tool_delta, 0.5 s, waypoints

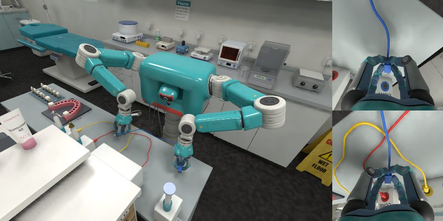R -203 647 635, -18 98 -11, -19 -15 -97, 14, tips 0 -8 122, 12 0 122, 0 19 122, -16 0 122. L 100 647 443, -5 98 -20, 80 16 57, 15, tips 0 11 122, 9 0 122, 0 -18 123, -18 0 122. Base. Camera 695, 3 61 79, 100 -5 0

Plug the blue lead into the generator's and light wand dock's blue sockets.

R597592499493507454486t500509495i486500492m500484493r514500493 L443465514506506544485t500493496i487500492m500515492r515500493 B500500500
